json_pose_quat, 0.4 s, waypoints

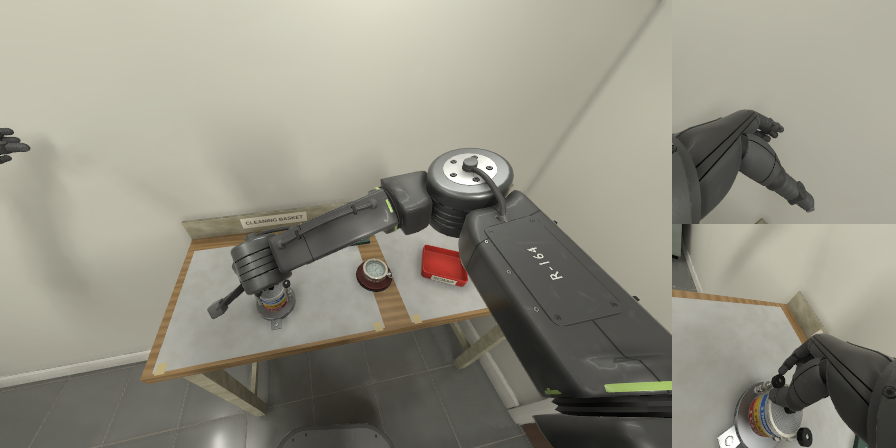R 396 169 82, 0 0 -100, 77 63 0, 11, tips 11 22 104, 13 57 106, 5 36 59, -8 34 51, -18 33 46. L 500 502 366, 79 -58 -22, -58 -81 3, 81, tips 13 10 103, 18 -89 104, 3 -90 105, -11 -90 102, -24 -88 86. Base. Camera 135 0 518, 72 -3 -69, -3 -100 0
{"right": {"position": [0.396, 0.169, 0.082], "rotation": [0.001, -0.428, -0.904, -0.001], "gripper": 0.011, "thumb": [0.011, 0.022, 0.104], "index": [0.013, 0.057, 0.106], "middle": [0.005, 0.036, 0.059], "ring": [-0.008, 0.034, 0.051], "little": [-0.018, 0.033, 0.046]}, "left": {"position": [0.500, 0.502, 0.366], "rotation": [0.204, 0.747, -0.230, 0.589], "gripper": 0.081, "thumb": [0.013, 0.010, 0.103], "index": [0.018, -0.089, 0.104], "middle": [0.003, -0.090, 0.105], "ring": [-0.011, -0.090, 0.102], "little": [-0.024, -0.088, 0.086]}, "base": [0.000, 0.000, 0.000]}

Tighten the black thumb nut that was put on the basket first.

{"right": {"position": [0.396, 0.168, 0.081], "rotation": [0.000, -0.144, -0.990, 0.004], "thumb": [0.013, 0.023, 0.104], "index": [0.013, 0.056, 0.106], "middle": [0.005, 0.036, 0.062], "ring": [-0.008, 0.035, 0.054], "little": [-0.018, 0.033, 0.049]}, "left": {"rotation": [0.204, 0.747, -0.230, 0.590]}, "base": [0.000, 0.000, 0.001]}
